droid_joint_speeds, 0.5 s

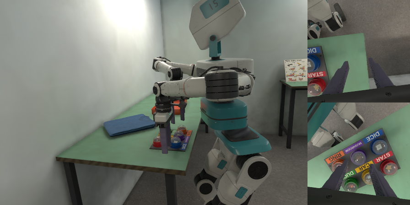R joints 105 15 -95 123 -78 82 -17, 282 -13 121, 0 0 -100, 84 54 0, 60. L joints 106 59 -108 125 -85 82 -134, 371 237 88, 0 0 -100, 32 95 0, 56. Torso joints 318. Base. Camera 415 1025 485, -1 -97 -24, -100 3 -9

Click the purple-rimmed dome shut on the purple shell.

[0.13, 0.03, 0.19, -0.06, 0.23, 0.15, -0.06, 0.37, 0.00, 0.00, 0.00, 0.00, 0.00, 0.00, 0.00, 0.38, 0.000, 0.000, 0.000, 0.000]
